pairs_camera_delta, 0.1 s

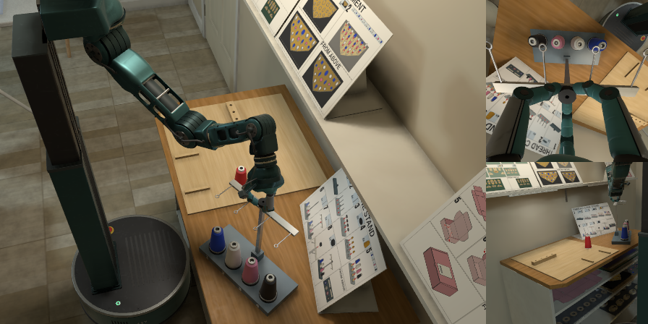R 57 117 1410, -4 67 74, -29 -72 63, 23, tips 0 -19 152, 17 10 151, -18 11 152. Base. Camera 1440, 4 -67 -74

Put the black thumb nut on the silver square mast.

position x=+1 y=-1 z=+0 rotation rx=-1.0 ry=+18.2 rz=+19.9 grip=-15 thumb thumb_x=+0 thumb_y=+10 thumb_z=-5 index index_x=-11 index_y=-7 index_z=-6 middle middle_x=+14 middle_y=-8 middle_z=-7 | base forward=+0 left=+0 turn_left=+0.0
